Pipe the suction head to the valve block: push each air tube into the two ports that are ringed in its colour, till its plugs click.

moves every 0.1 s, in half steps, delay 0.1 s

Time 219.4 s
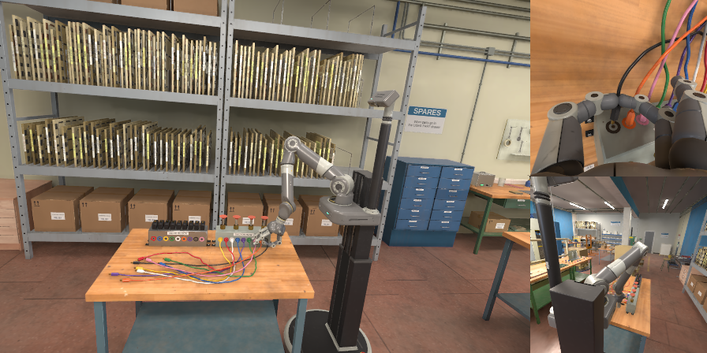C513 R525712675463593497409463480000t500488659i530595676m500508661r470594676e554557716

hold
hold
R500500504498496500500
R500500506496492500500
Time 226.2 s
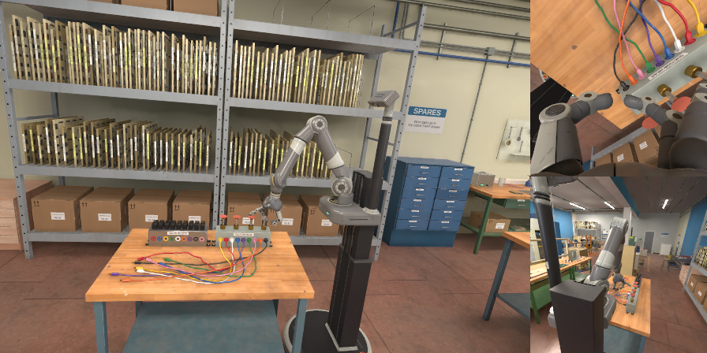C513 R524670670491599512419486557016t500479657i530625657m500518660r470625657e581520685

R491480530498536496500
R491480532498536496500e505500526
R491480532498536498500e505502534
R491482534496534498500e507502532
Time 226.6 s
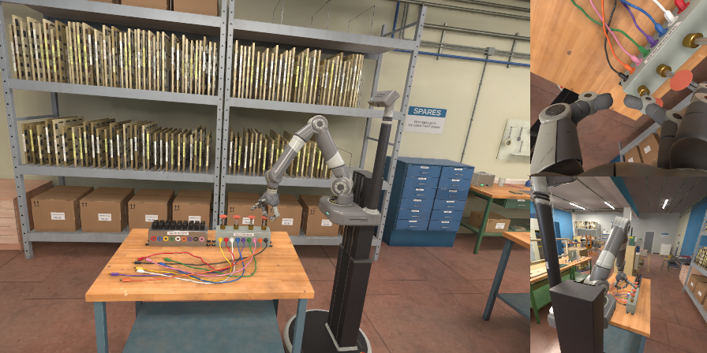C513 R522665677497599512438489577016t500479657i530625657m500518660r470625657e583520689

R491480532496534498500e507502530
R491480530496536498500e507504532
R491480532496536498500e507504530
R491482532496534498500e507504530
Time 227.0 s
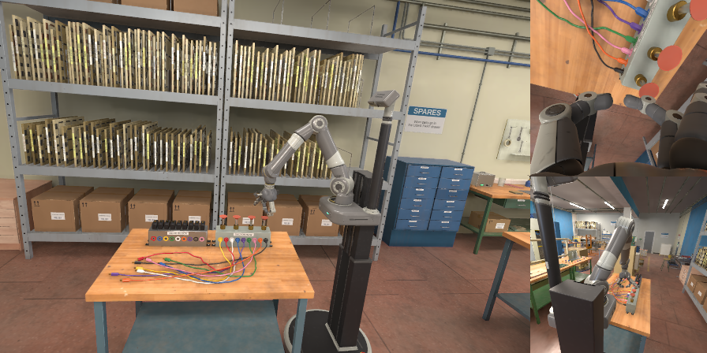C513 R521661684501600509461492592016t500479657i530625657m500518660r470625657e585520696

R491482530498532498500e507504530
R495486524498526498500e505506528
R496492516498518500500e506504522
hold
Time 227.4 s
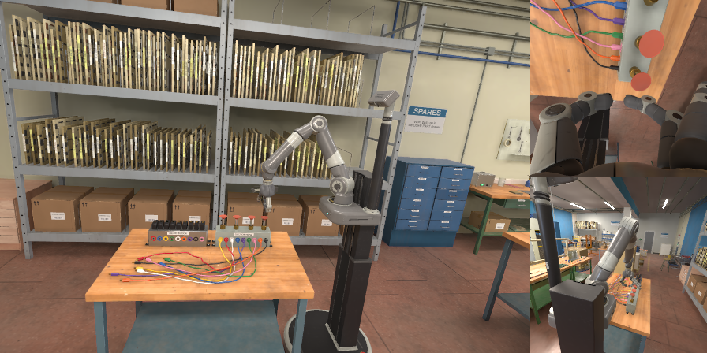C513 R519657690504600506482495598016t500479657i530625657m500518660r470625657e586521703

R500498502
hold
hold
B500500501
